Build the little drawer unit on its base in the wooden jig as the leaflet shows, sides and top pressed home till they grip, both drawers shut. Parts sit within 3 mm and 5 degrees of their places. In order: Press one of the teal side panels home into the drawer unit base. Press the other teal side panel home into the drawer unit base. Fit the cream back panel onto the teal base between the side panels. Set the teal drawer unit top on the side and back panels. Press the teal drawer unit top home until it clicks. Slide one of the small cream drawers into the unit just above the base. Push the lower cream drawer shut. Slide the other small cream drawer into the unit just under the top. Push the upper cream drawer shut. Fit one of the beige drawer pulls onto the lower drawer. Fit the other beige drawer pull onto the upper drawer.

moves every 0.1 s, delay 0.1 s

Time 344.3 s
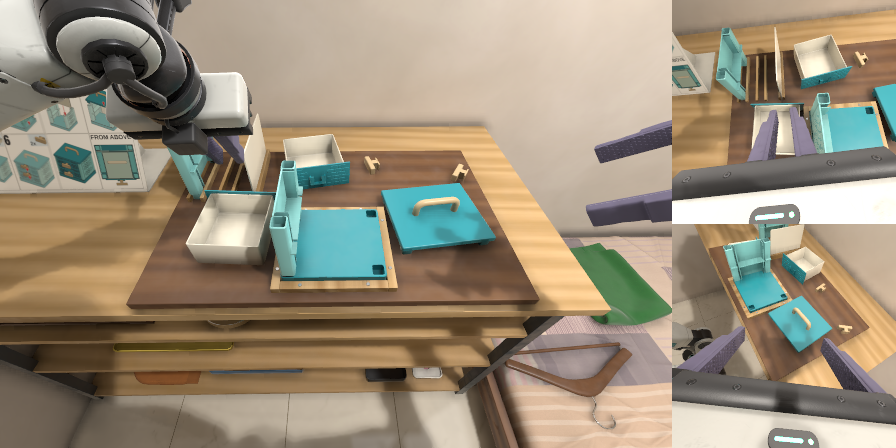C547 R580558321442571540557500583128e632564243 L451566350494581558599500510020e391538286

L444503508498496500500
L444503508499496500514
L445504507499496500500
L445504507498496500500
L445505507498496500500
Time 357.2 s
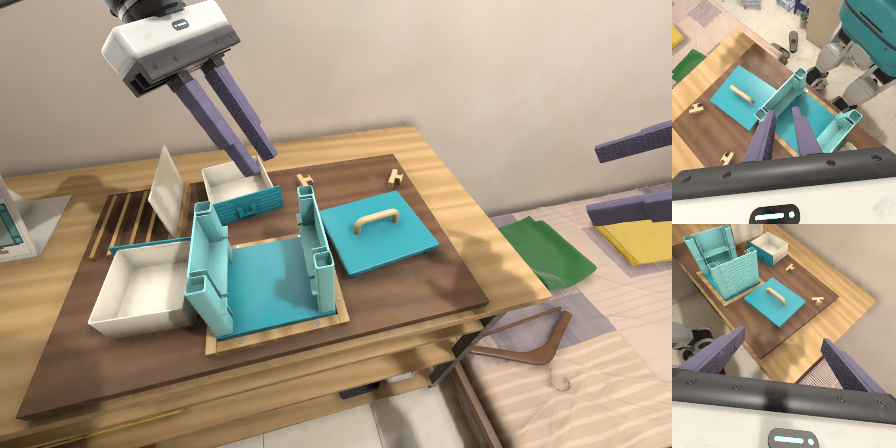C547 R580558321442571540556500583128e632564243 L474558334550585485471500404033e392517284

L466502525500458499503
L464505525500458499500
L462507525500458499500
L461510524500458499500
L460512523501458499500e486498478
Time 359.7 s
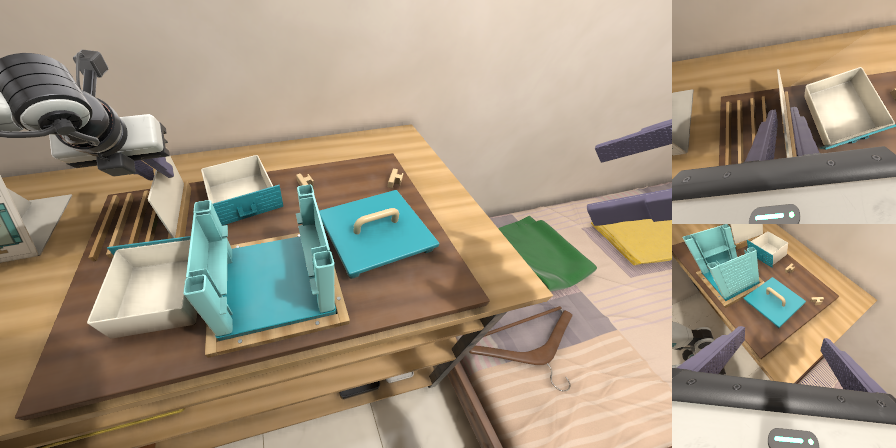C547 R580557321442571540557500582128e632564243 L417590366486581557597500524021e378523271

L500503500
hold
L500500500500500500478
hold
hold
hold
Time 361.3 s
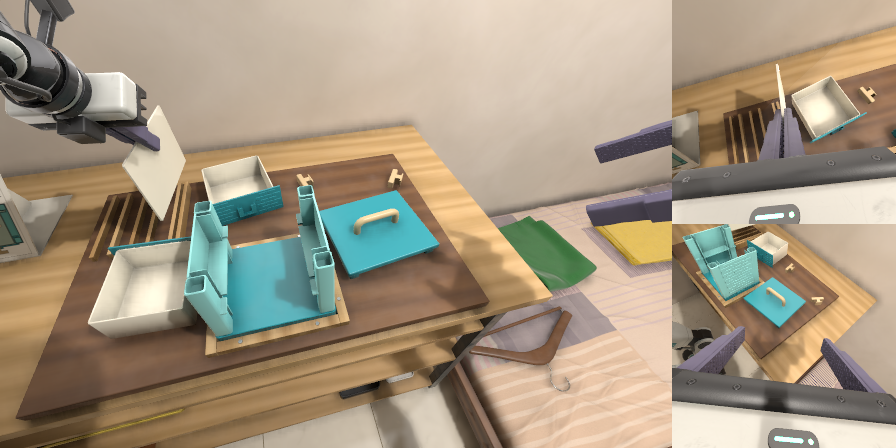C547 R580558321442571540556500583128e632564243 L426566361501577563600500498002e375517262

L540461480500534500500
L543463478499536500500
L546467475499538500500
L549473473499540500500
L551482471498540501500
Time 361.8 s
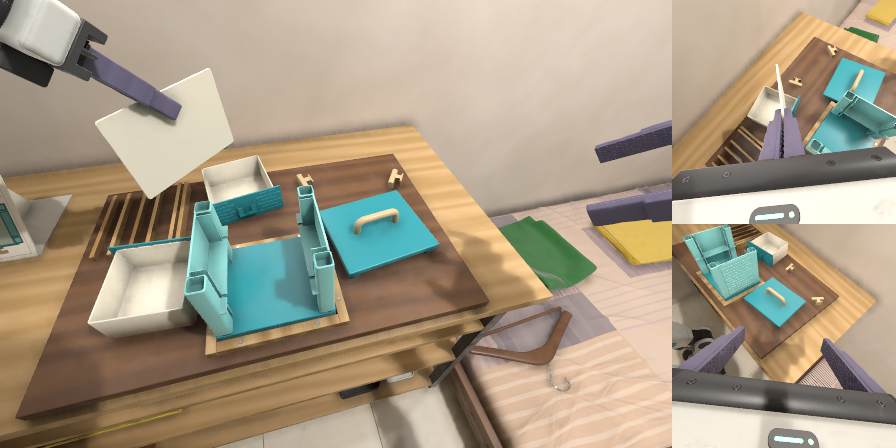C547 R580557321442571540557500583128e632564243 L450546348541578547575501434002e375515261

L550489470498539502500e515492521
L544494473498534501500e516492521
L535497477499527501500
L523503485499518501500
L513507492499511500500
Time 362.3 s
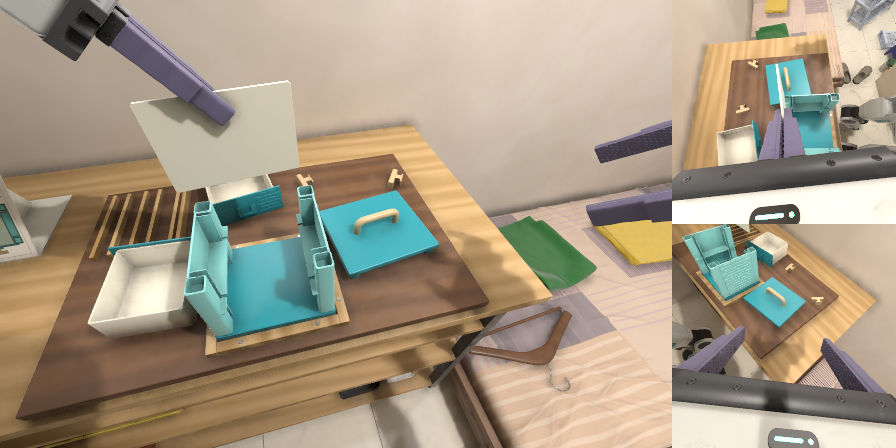C547 R580558321442571540557500582128e632564243 L471544334557581516528500404002e383512272

L506506496500505500500
hold
hold
hold
L500508501
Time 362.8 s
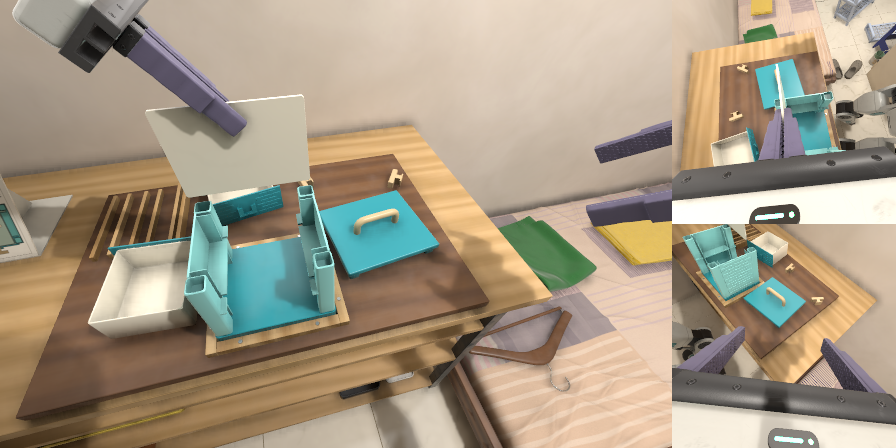C547 R580558321442571540557500582128e632564243 L472546333557581514523500403002e383513273

L500516500
L499517500500500499500
L499515501
L500513501
L500512500
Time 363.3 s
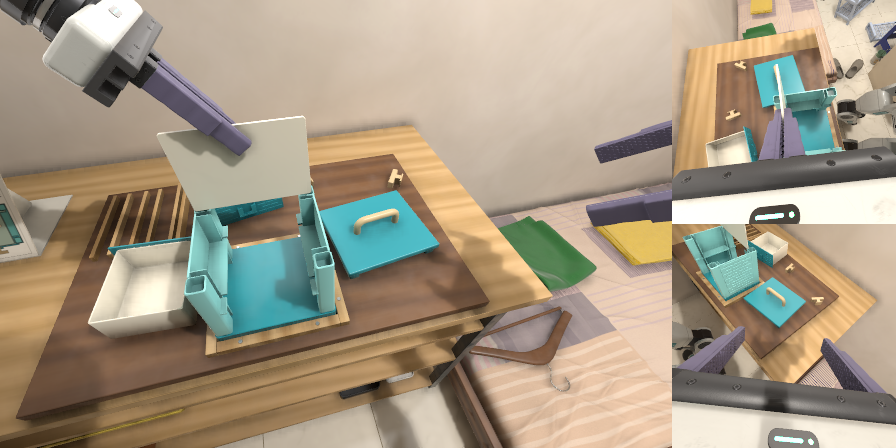C547 R580558321442571540557500583128e632564243 L472554333558580514523500403002e381516272

L500512500
L500511500
L500507500
hold
hold
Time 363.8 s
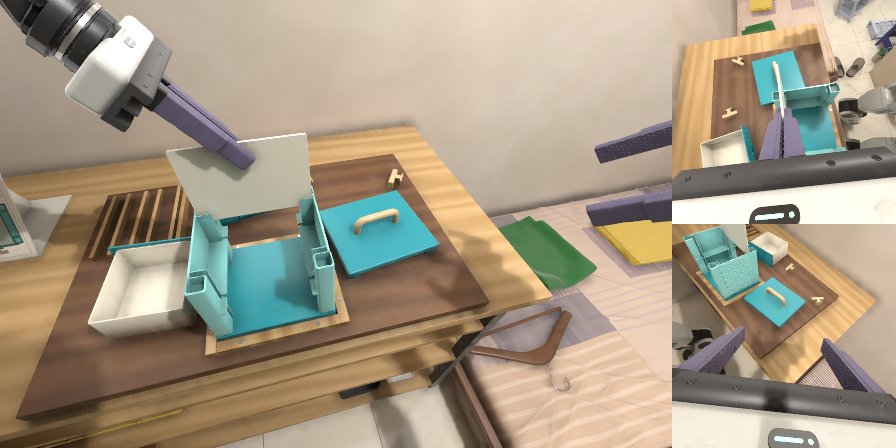C547 R580558321442571540557500583128e632564243 L472558333558580514523500403002e381518272

hold
L500508500
L500518500
L500524500
L499526500
L499527500e497506498
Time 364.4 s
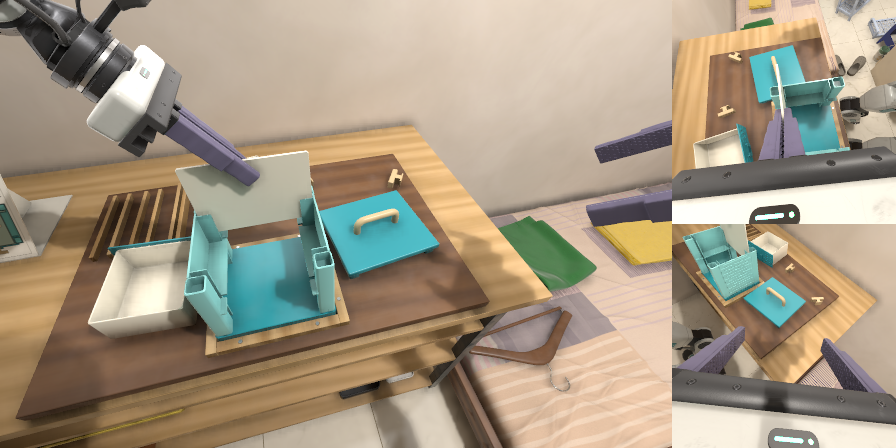C547 R580558321442571540557500583128e632564243 L472568333558580514523500403002e380522272

L500528500
L500527500
L500525500
L500520500
L500515499
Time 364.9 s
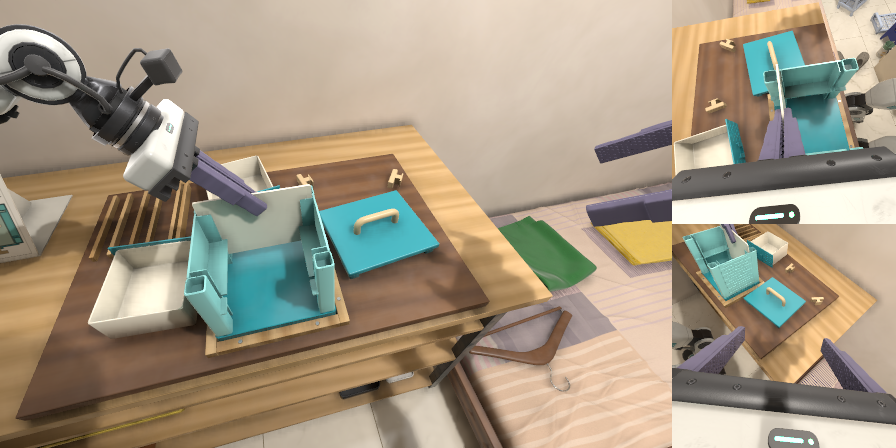C547 R580558321442571540557500582128e632564243 L472582333558580514523500403002e379526272

L500512500
L500510500
L500506500
hold
hold
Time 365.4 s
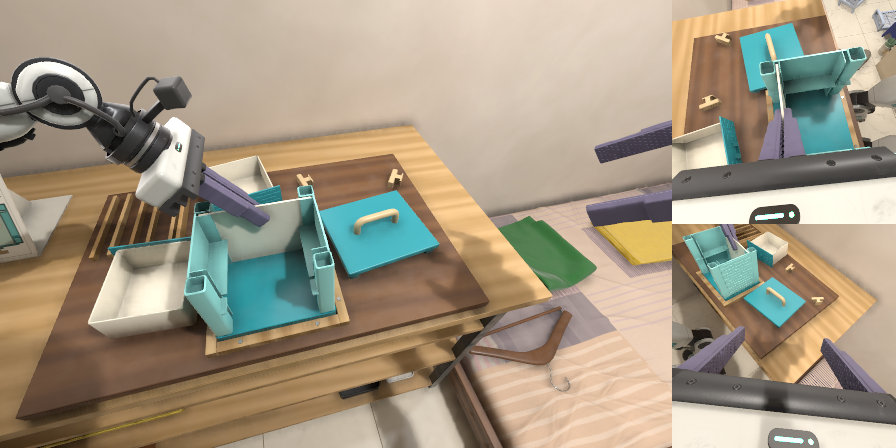C547 R580558321442571540557500582128e632564243 L472586333558580514523500403002e379528273

hold
R493504503500497500500 L500501500500500500517
R484509507499493499500
R475514511499489498500
R468518515499485498497e489503531
R462522518499483498500e480510542
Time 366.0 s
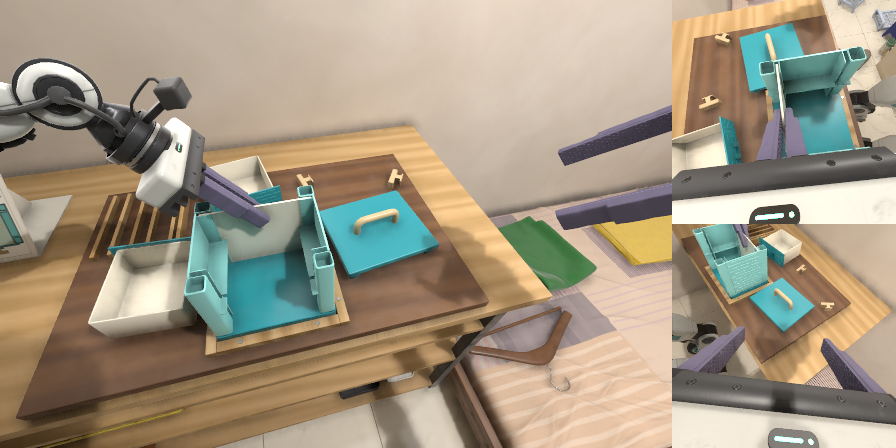C547 R570564326438573529542500591128e630563252 L472587333558581514523500403019e379528273

R457523519499481497460e474512545 L500498500
R457524519500480497500e469510545 L500488500
R457524519500481497460e469505541 L499478500
R458524519500481497460e469500538 L495469499500498500500
R458524520501481497473e470494535 L488464497500496499500
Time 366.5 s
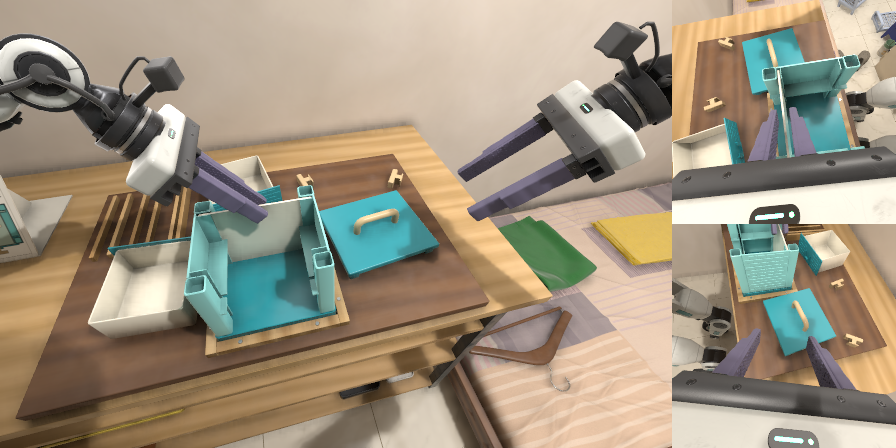C547 R546577336436577503505501600056e613566276 L471578333557581515525500403019e378525271

R458524520501481497500e466492534 L472468493500493499500
R460524520501482497500 L458475488501490498500
R463522518501483497500 L451479486501489497500
R467519516502485498500 L449482486501489496500
R476515513502489499500 L449486486502490495500
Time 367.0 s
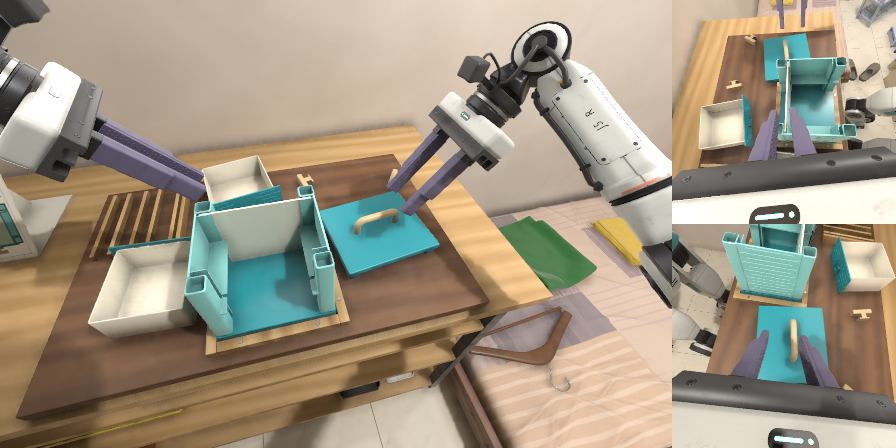C547 R523590347444580480468500595050e591562294 L446563327558576529544500410019e367528250

R484510509501493499500 L448488486502490495500
R493505505 L450489486502491496500
L454490488502492497500
L465493491501494497500
L476496494501496498500
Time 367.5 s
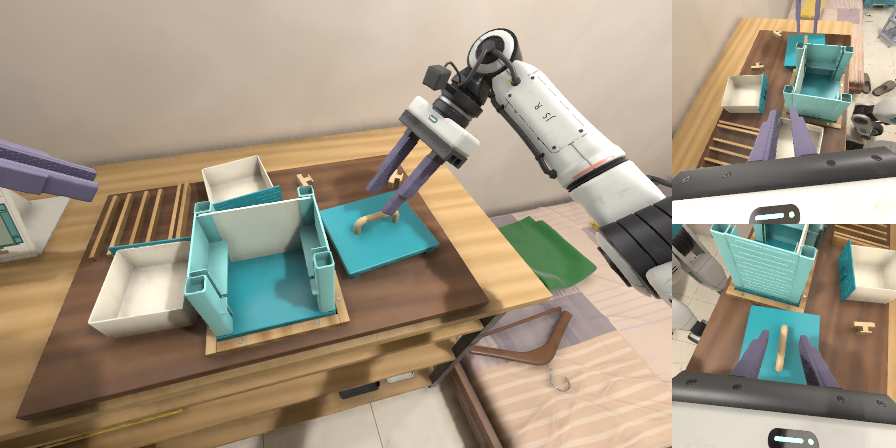C547 R521592349445581479464500593050e586560297 L423558320558571540556500417019e363536226

R500501500500500500500 L488499497
L497499499500499500500
R500500500
hold
R499501500
R500508500
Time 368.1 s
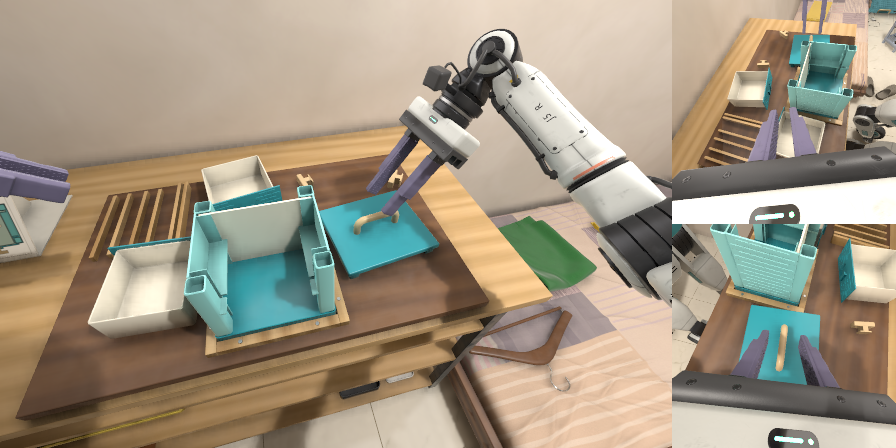C547 R521592349445581479464500593050e586560297 L420557319558570541558500419019e363537224

R500517500500500500489
R500524500
R500528500500500500484
R500525500
R500518500
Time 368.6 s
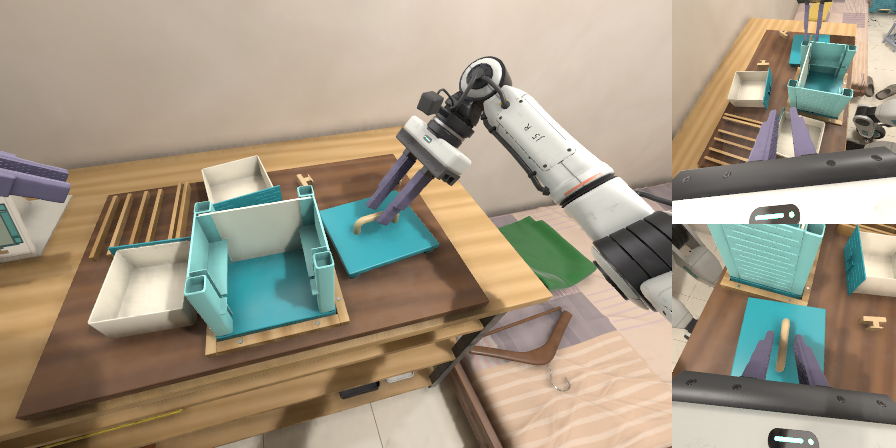C547 R521604349445581478464500593034e586565295 L420557320558570541558500419019e363537224

R500510500
R500503500
hold
R500500500501500500466
R500500500
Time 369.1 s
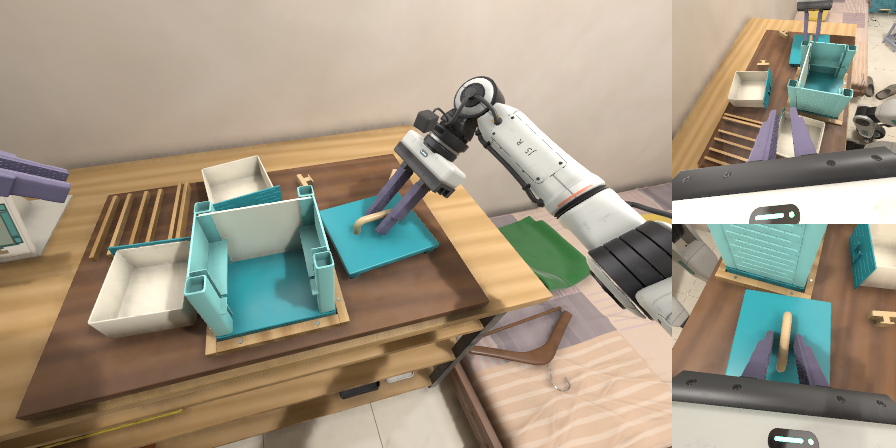C547 R521607349445581479464500593034e586566295 L420557320558570541558500419019e363537224

hold
hold
hold
hold
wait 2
R500490500
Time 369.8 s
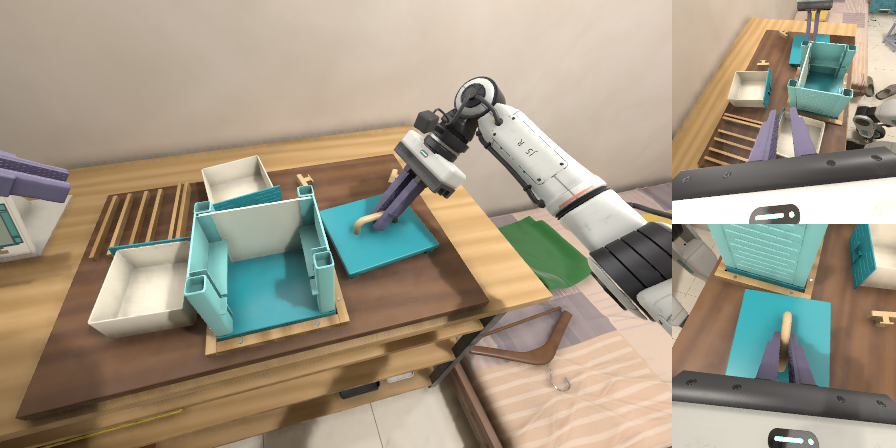C547 R521607349445581479464500593013e586566295 L420557320558570541558500419019e363537224

R500479499
R502471497500501499500 L500500500
R503465494500502499500
R505458492500503499500
R505452489500503499500e514478502
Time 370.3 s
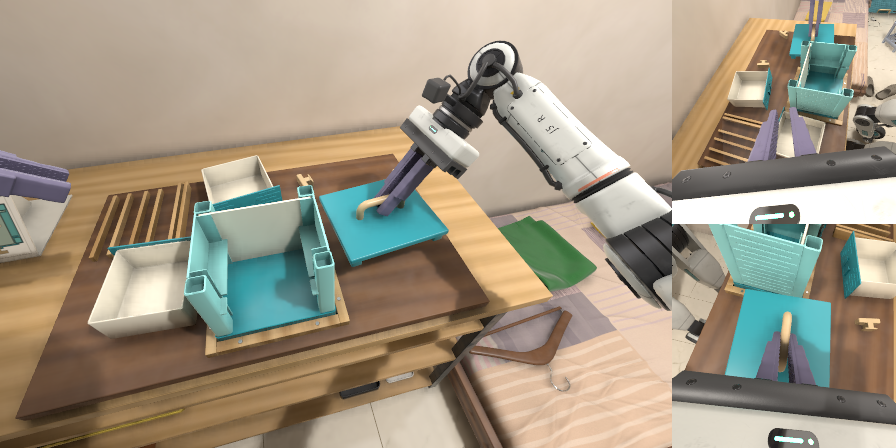C547 R522590346446582482467499594013e589561295 L420557320558570541558500419019e363537224

R502449488500503500500e516471502
R497449487e513468502
R489451486499502501500e504469505
R479455485499502502500e496476506
R467469483499501502500
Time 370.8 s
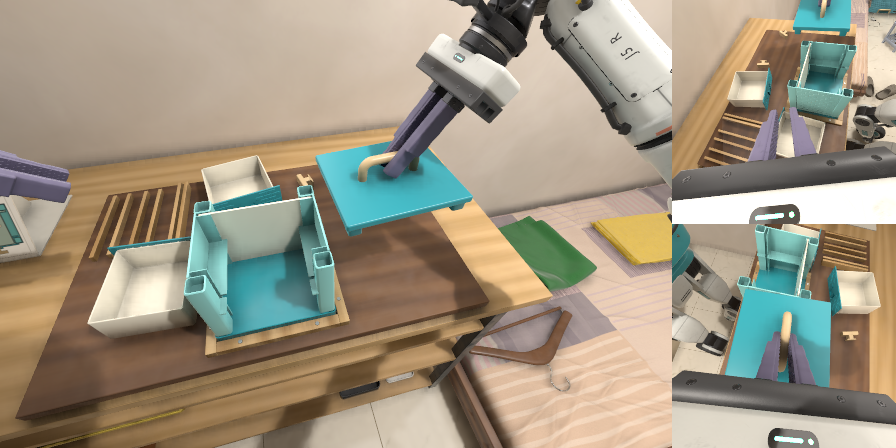C547 R516561338444581484472499596013e594545297 L420557320558570541558500419019e363537224

R457483480499501501500
R452493479499502501500
R451498479500502501500
R452500479
R452500479500501500500
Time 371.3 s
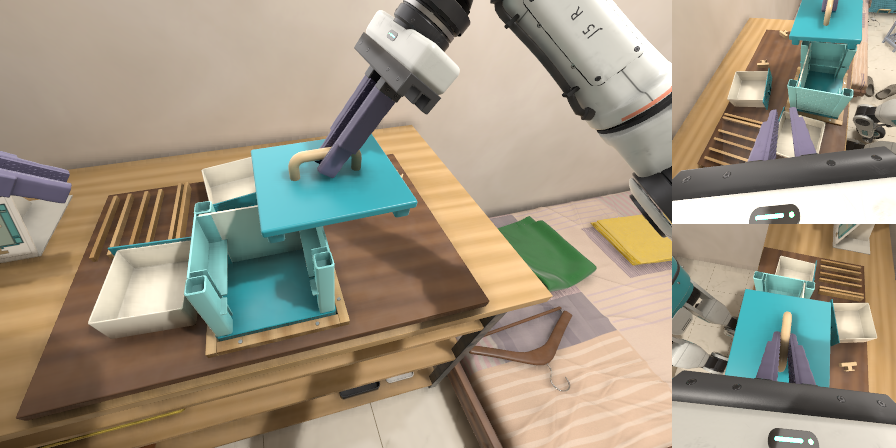C547 R492559328444581485474500597013e582544302 L420558320558570541558500419019e363537224

R454500480500502500500
R459500483
R472505488500501501500
R486510493
R495507498
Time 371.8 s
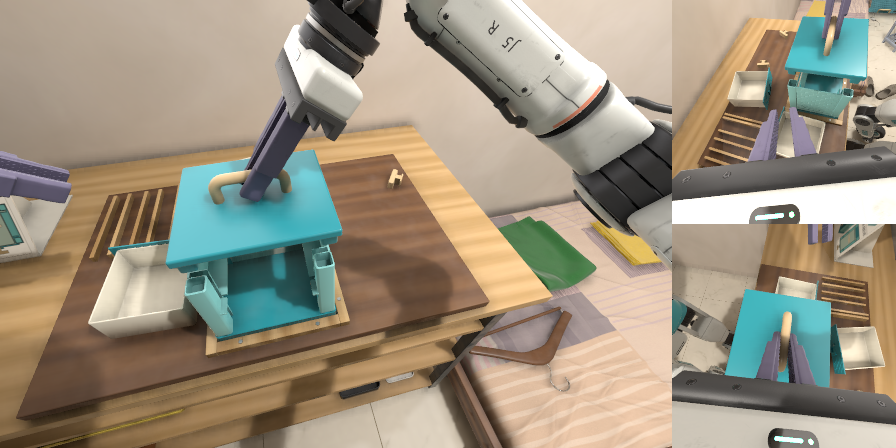C547 R473561320443581486476500597013e572544304 L420558320558570541558500419019e363537224

R499502500
hold
hold
R500507500
R500515500501500500500
R500516500
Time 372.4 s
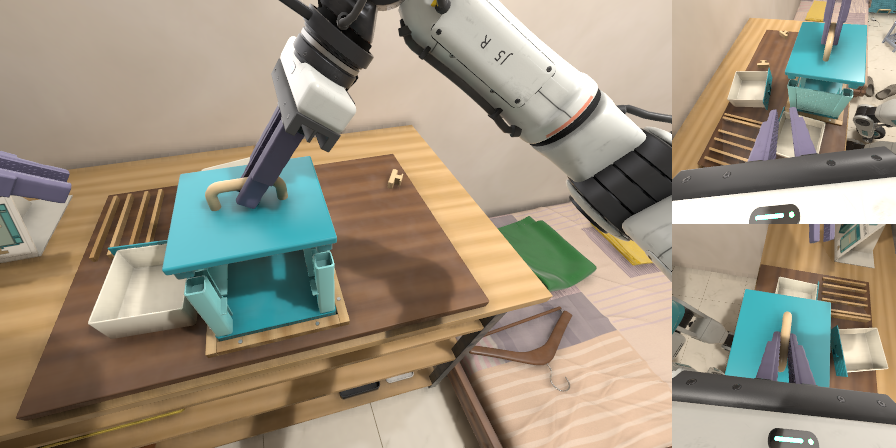C547 R473564319443581486476500597013e572546304 L420558320558570541558500419019e363537224

R501513500
R500511500
R500511500
R500511500
R500510500
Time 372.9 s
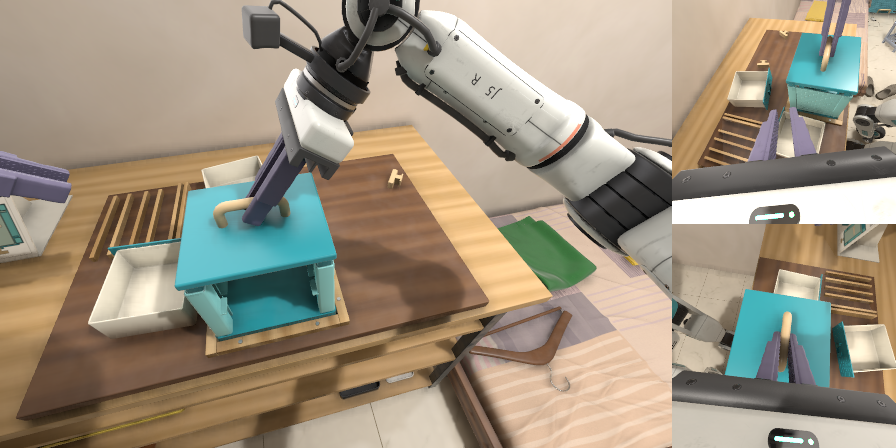C547 R473572320443581487477499597013e574550303 L420558320558570541558500419019e363537224

R500506500
hold
hold
R500502500500500500521
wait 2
R500501500
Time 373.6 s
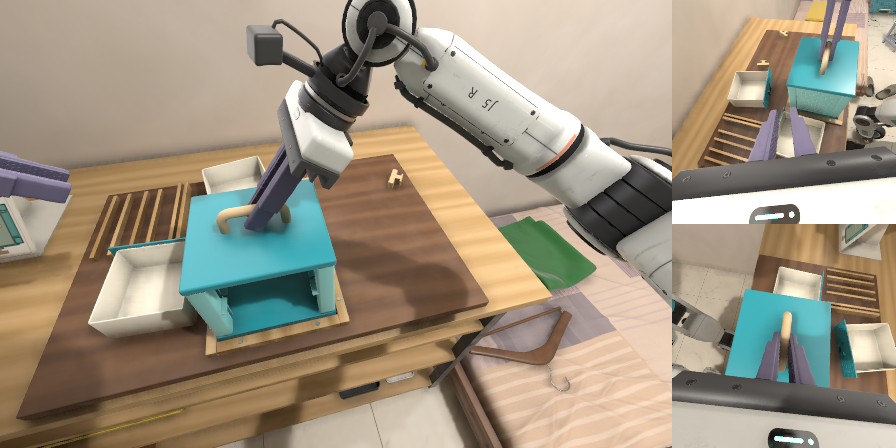C547 R473574320443581487477499597027e574551303 L420558320558570541558500419019e363537224

hold
hold
R497499499500500499500
R491497498501500497500
R481496496502500495500
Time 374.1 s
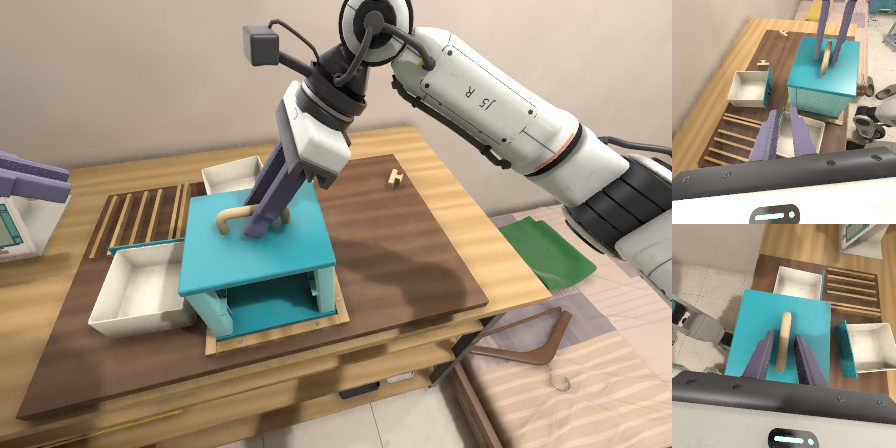C547 R471573319445582487476499597034e571550303 L420557320558570541558500419019e363537224

R471497493502501492500
R467499491502501490500
R467500492502500490500
R474502494502500493500
R484505496502500496500
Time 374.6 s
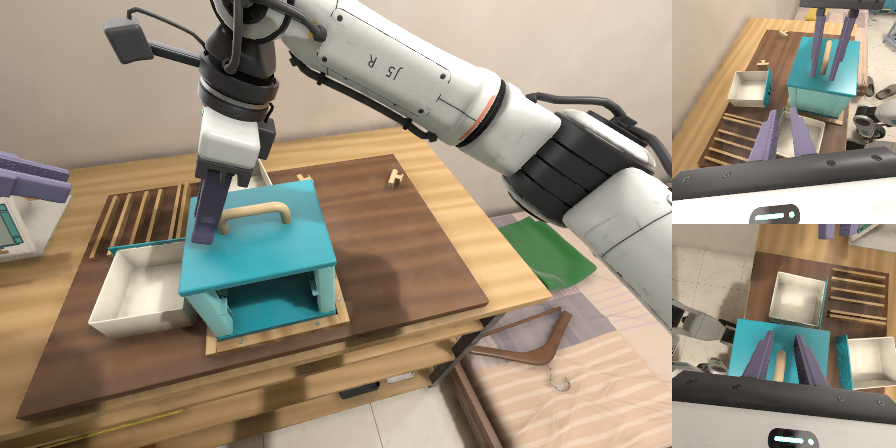C547 R455573315459591490477500597034e550539304 L420558320558570541558500419019e363537224

R492509498501500498500
R497513500
R499516500
R499522500
R499525500
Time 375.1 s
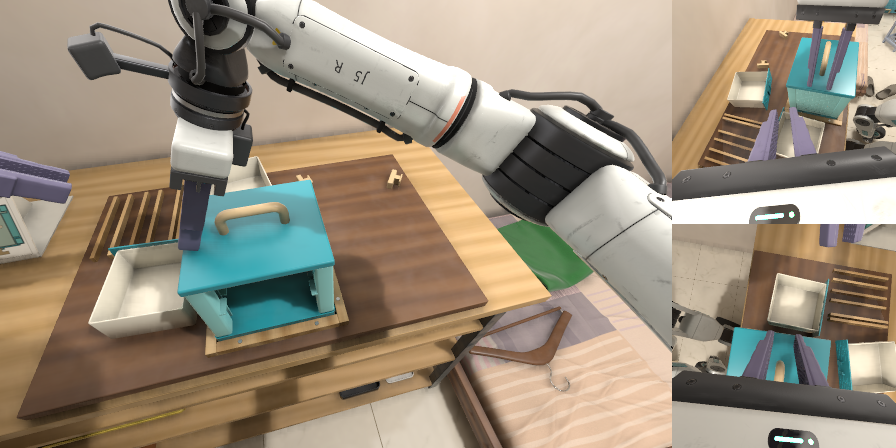C547 R452575315459591491477499597034e548539304 L420557320558570542558500419019e363537224

hold
hold
R498502502500500500500
hold
R498502501
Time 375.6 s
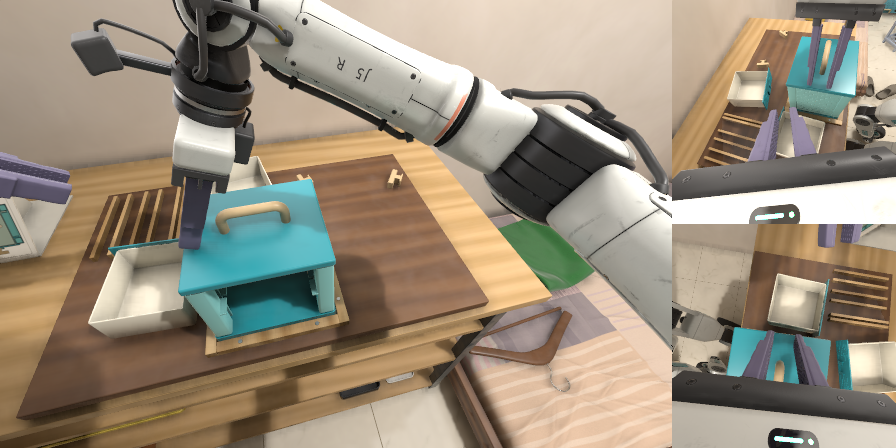C547 R452574315459591490477500597034e548539304 L420558320558570541558500419019e363537224

hold
hold
R506497499500500499500
R514493500500500498500
R527493505
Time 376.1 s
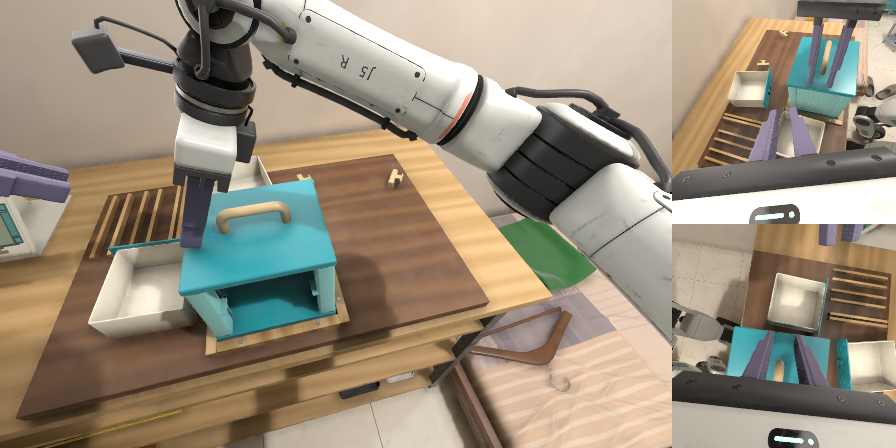C547 R455573315460591491477500597034e550538304 L420557320558570541558500419019e363537224

R540498509
R546501511
R546501511
R545500511499500499500
R542501510
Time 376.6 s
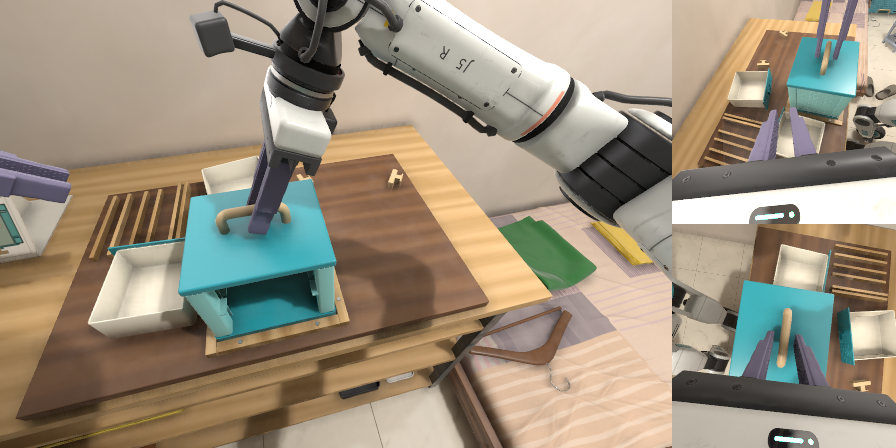C547 R479572321460591491477500597034e571541304 L420557320558570541558500419019e363537224

R532503508
R521506504
R510511502
R503515501
R501519501
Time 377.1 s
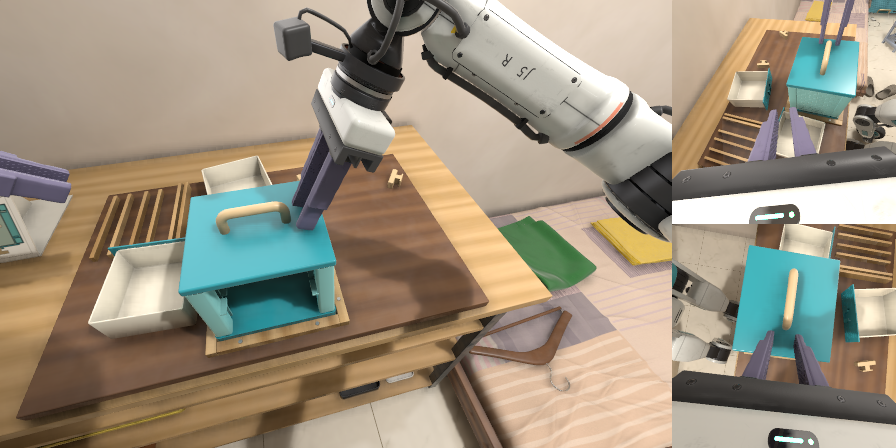C547 R489574324459591491477500597034e580544303 L420557320558570542558500419019e363537224

R501524501
R500525501
hold
hold
R501516500
R499507500
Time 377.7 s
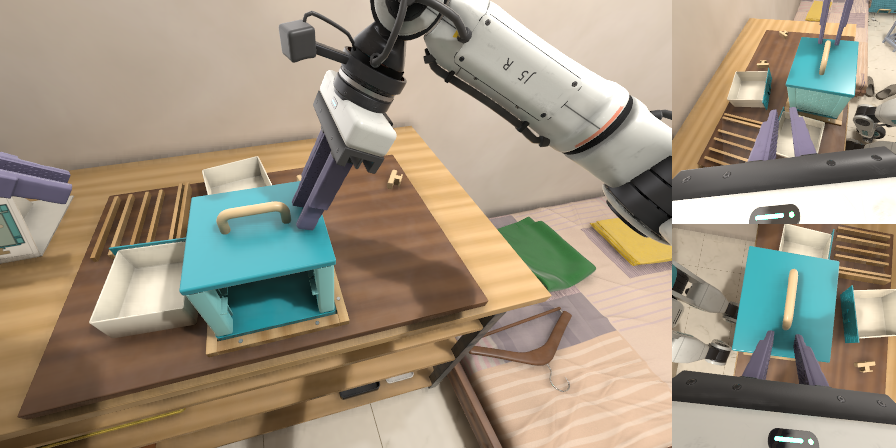C547 R489574324459591490477500597034e580544303 L420558320558570542558500419019e363537224

R493500499500500500500
R484494496499500505500
R472494493498500509500
R466498492497500512500
R470500493498500511500
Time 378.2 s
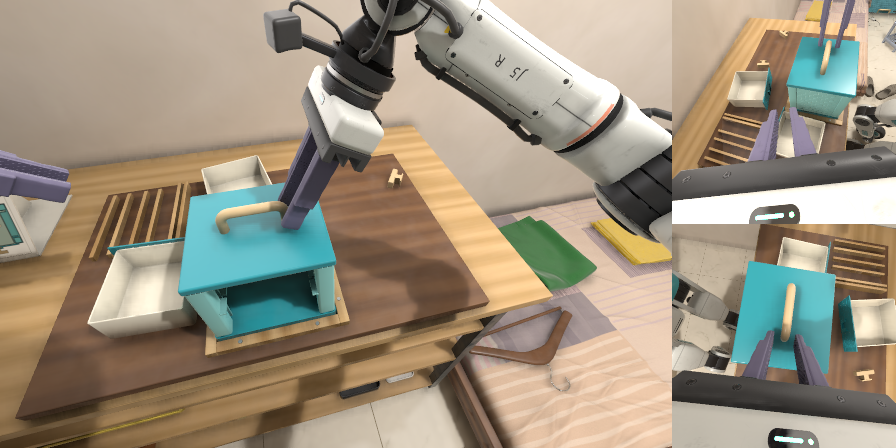C547 R481572321451587488477500597034e576546303 L420557320558570541558500419019e363537224

R479501495499500508500
R488500497499500504500
L500501500
hold
R501501500500500501466
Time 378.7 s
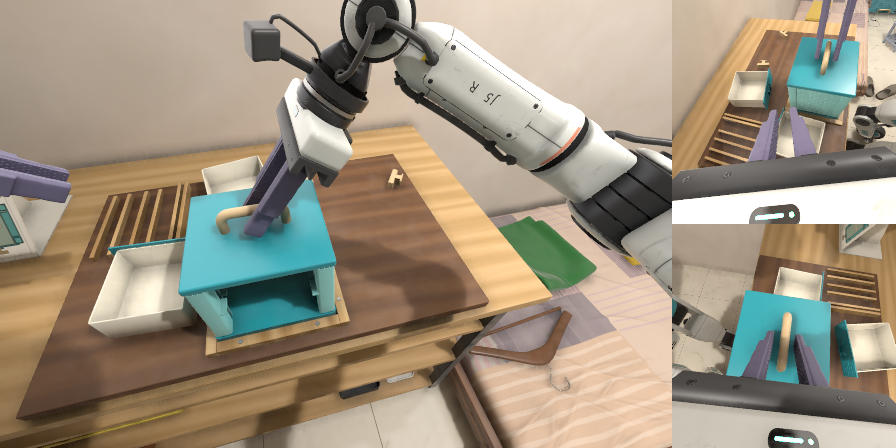C547 R473573319443581486477500597034e574549303 L420558320558570541558500419019e363537224

hold
hold
hold
hold
R500500500
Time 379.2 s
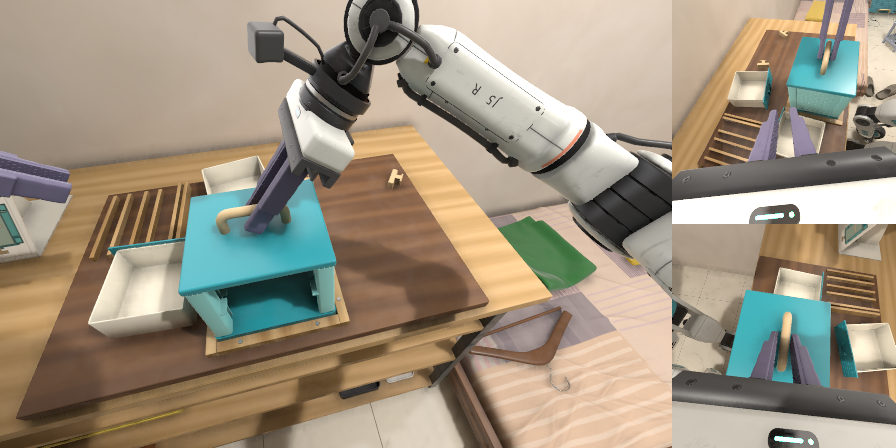C547 R473573319443581486477500597013e575550303 L420558320558570541558500419019e363537224

hold
hold
R500497500
R500494500
hold
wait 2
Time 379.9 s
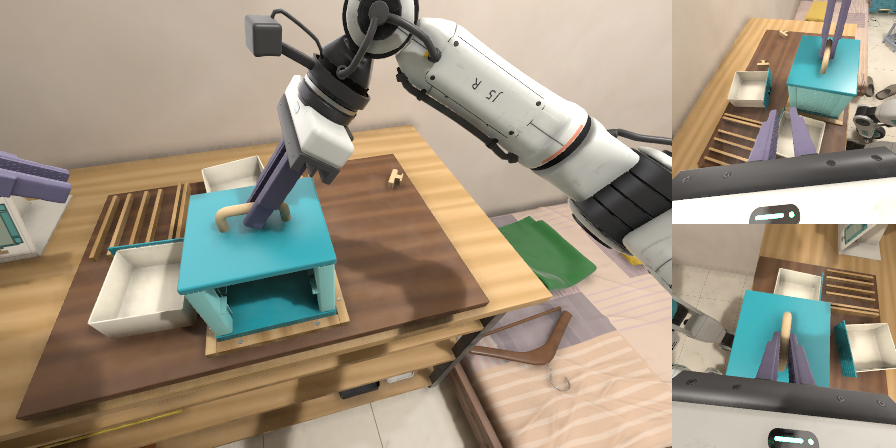C547 R473572319443581486477500597013e574549303 L420558320558570541558500419019e363537224

R500501500
R500504500500500500521
hold
hold
hold
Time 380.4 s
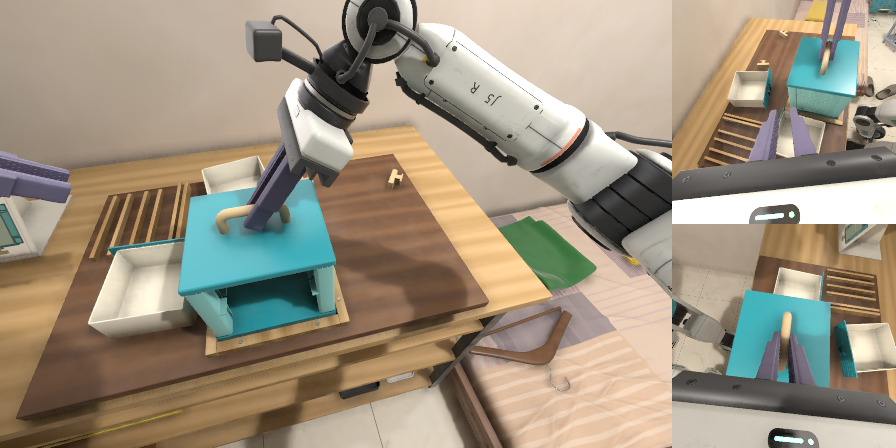C547 R473573319443581486477500597034e574550303 L420558320558570541558500419019e363537224

hold
hold
L501501501500499500500
R500501500 L505504507499496501500
L510508514498491502500
L517514524497484503500
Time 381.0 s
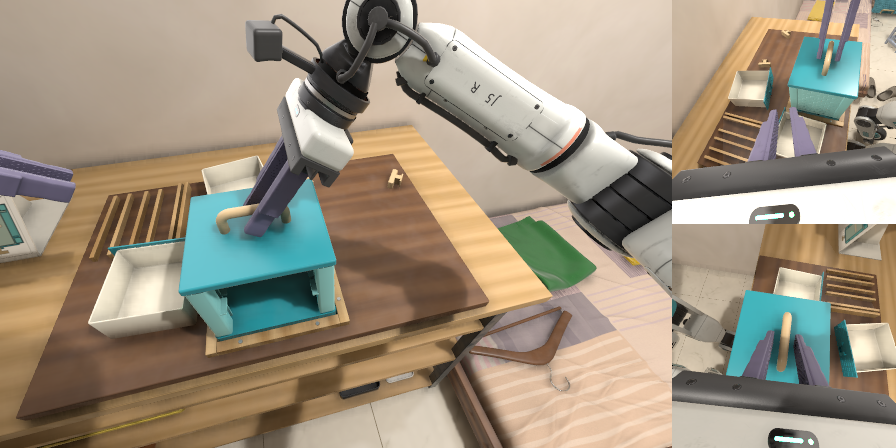C547 R473573319443581486477500597034e574549303 L422559322555571543562500421019e363536226

R500499500 L523519533496479504500
R501490500 L528522538495475505500
R502479500 L531524541495472504508
R510473502500502501500 L531524542495471503500e522480569
R520472505499504502500 L531524541494471503514e532479573
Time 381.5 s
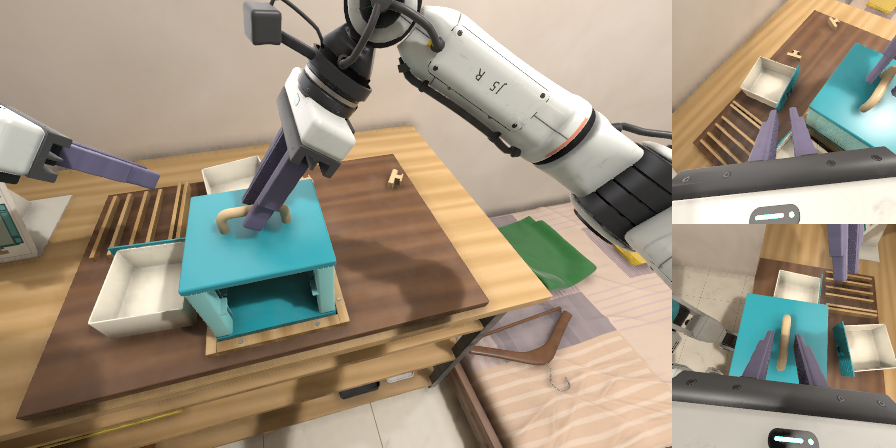C547 R474567319443581487477500597034e575545303 L437571341527579554590499456019e369528255

R535477509499507504500e529502493 L532523540494471503500
R547484512499509505500e542509487 L532524540493471502500
R553489510499510505500 L532524540493471501500
R554492507499510504500 L531524538493472500500
R554496502499510503500 L529522534494474499500
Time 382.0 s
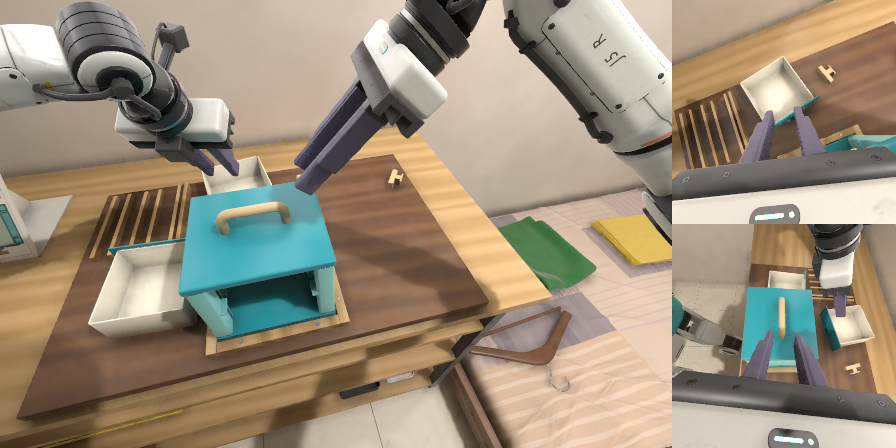C547 R497557324435576496493500600034e597548295 L454584363496587548600500509033e399523291

R555499499500511502500 L526519530495477499500
R555500497500512501500 L520514522497482499500
R555501496499512501500 L514509514498488499500
R555502497500513501500 L506504507
R556502498500513500500
